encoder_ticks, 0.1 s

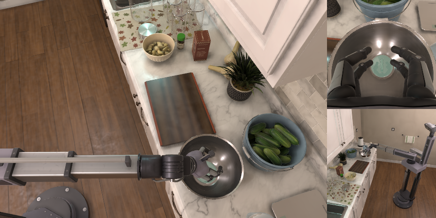R joints 65 147 181 20 -49 61, 521 -850 1045, 52 -49 -71, -68 -73 0, 43, tips 18 -30 147, 18 30 146, -18 30 146, -18 -30 146. Torso joints 889. Camera 192 -800 1939, 45 22 -86, 42 -91 -1
2785,147,181,2277,1493,2739,43,18,-30,147,18,30,146,-18,30,146,-18,-30,146,889

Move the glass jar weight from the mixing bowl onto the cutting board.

2782,153,187,2248,1455,2759,43,18,-30,147,18,30,146,-18,30,146,-18,-31,147,889
